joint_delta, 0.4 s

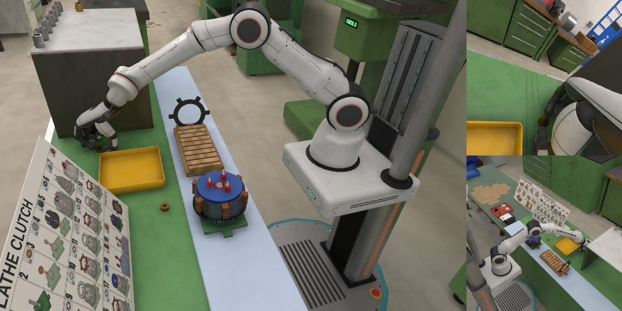R joints 24 49 74 -15 24 7, 786 -315 829, -1 0 -100, 87 -49 -1, 19, tips 24 38 154, 24 95 156, 9 62 105, -14 57 94, -30 56 85. Torso joints 489. Base. Camera 642 705 1498, -26 -77 -59, -95 30 4

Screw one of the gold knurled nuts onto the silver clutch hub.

R500500500499502499493t500505500i500496500m500500500r500500499l500500500 B500500500
